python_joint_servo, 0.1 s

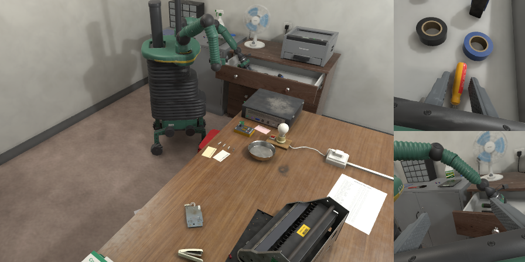R joints 54 50 5 123 52 84 4, 343 -202 955, 24 96 -12, 97 -24 7, 110. L joints 19 92 40 64 134 -5 -20, 700 65 672, 50 -39 -77, -61 -79 0, 36. Torso joints 619. Base. Camera -3 -2344 1785, 6 81 -58, 100 -8 -1
right.servo_j([0.951, 0.874, 0.091, 2.143, 0.905, 1.468, 0.074])
right.gripper.move(0.110)
left.servo_j([0.331, 1.601, 0.691, 1.123, 2.336, -0.092, -0.349])
left.gripper.move(0.036)
torso.move(0.619)
base.move(0.000, 0.000, 0.000)

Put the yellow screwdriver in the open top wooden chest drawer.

left.servo_j([0.336, 1.542, 0.668, 1.182, 2.345, -0.080, -0.318])
